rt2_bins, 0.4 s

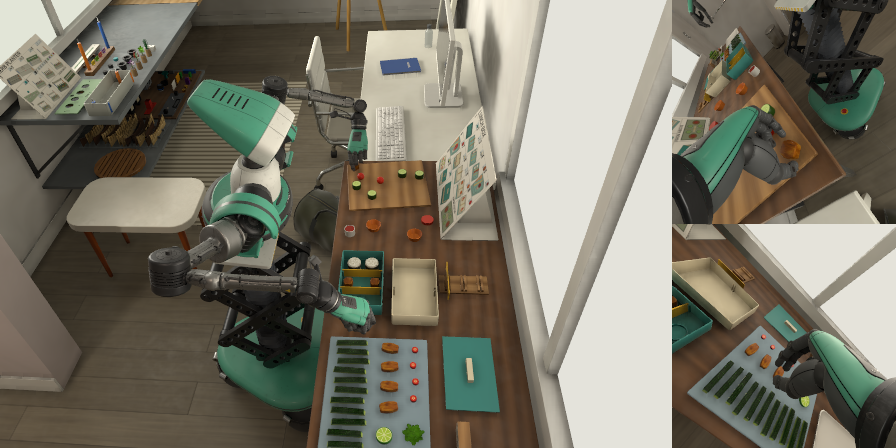R 371 -456 1056, 0 0 -100, 98 17 -1, 13, tips 15 33 125, 24 61 125, 6 61 125, -10 40 66, -21 39 59. L 302 432 896, 1 -1 -100, 8 100 -1, 27, tips 15 -18 124, 14 -76 125, 6 -44 74, -10 -40 66, -21 -39 60. Base. Camera 475 -1284 2214, -11 72 -69, 99 9 -7

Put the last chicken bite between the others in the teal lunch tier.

0 128 128 128 128 128 128 220 128 128 128 128 128 128 128 128 128 128 128 128 128 128 128 128 128 128 128 128 128 205 128 123 128 128 133 128 128 128 128 128 128 128 128 128 128 128 128 128
